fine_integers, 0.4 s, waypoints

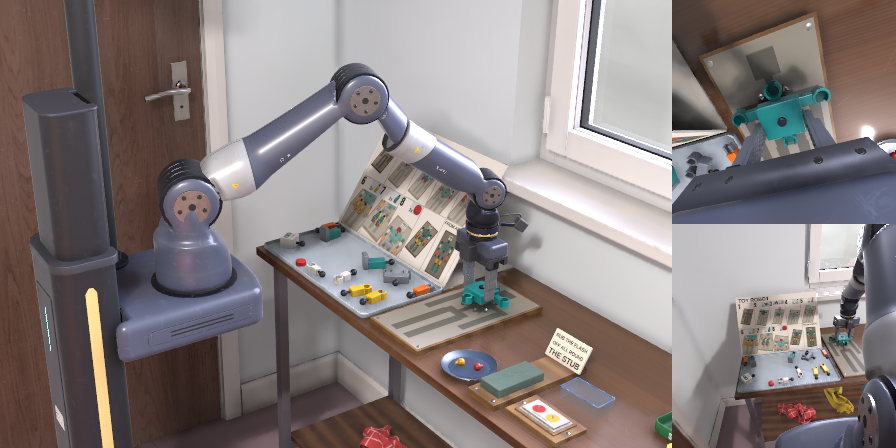R 612 -189 53, 0 0 -100, 0 -100 0, 55. Base. Camera -629 -1614 1032, 48 77 -41, 85 -53 0
61183,-18871,5275,31412,65,-74,5505,0,0,0

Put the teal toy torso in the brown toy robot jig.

61232,-18625,4996,31413,87,-69,4511,4,1,0
